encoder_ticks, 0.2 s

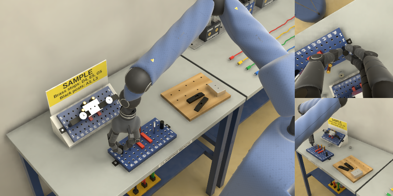R joints 115 1 -104 112 -63 12 138, 568 241 943, 6 12 -99, 43 89 14, 4, tips 0 -14 176, 15 13 179, -15 13 178. Torso joints 597. Base. Camera -259 766 2155, 57 -44 -70, -61 -79 1
3357,2060,866,3318,1332,2187,3619,4,0,-14,176,15,13,179,-15,13,178,597,0,0,2048

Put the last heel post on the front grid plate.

3355,2062,865,3321,1333,2183,3620,0,0,-6,173,15,6,176,-15,7,176,598,0,0,2048
